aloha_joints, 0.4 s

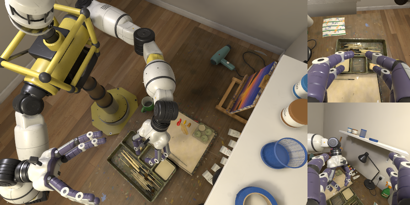R joints 27 55 31 137 78 -73 90, 600 -485 1354, 90 42 -7, 43 -86 28, 202, tips 29 -117 235, 29 116 235, -29 116 235, -29 -116 235. L joints 93 -15 -73 45 -75 81 -139, 711 -360 1042, -18 -53 -83, -95 32 0, 35, tips 29 33 231, 29 -28 229, -29 -65 235, -29 65 234. Torso joints 565. Camera 891 -404 2075, -22 29 -93, 93 36 -11
[1.620, -0.257, -1.266, 0.784, -1.301, 1.418, -2.420, 0.18, 0.029, 0.033, 0.231, 0.029, -0.028, 0.229, -0.029, -0.065, 0.235, -0.029, 0.065, 0.234, 0.465, 0.963, 0.534, 2.382, 1.362, -1.266, 1.569, 1.00, 0.029, -0.117, 0.235, 0.029, 0.116, 0.235, -0.029, 0.116, 0.235, -0.029, -0.116, 0.235, 0.565]

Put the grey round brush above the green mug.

[1.610, -0.181, -1.275, 0.916, -1.318, 1.383, -2.329, 0.47, 0.029, 0.064, 0.235, 0.029, -0.065, 0.234, -0.029, -0.064, 0.235, -0.029, 0.064, 0.234, 0.496, 1.017, 0.468, 2.389, 1.325, -1.280, 1.662, 0.94, 0.029, -0.105, 0.235, 0.029, 0.104, 0.235, -0.029, 0.104, 0.235, -0.029, -0.104, 0.235, 0.565]
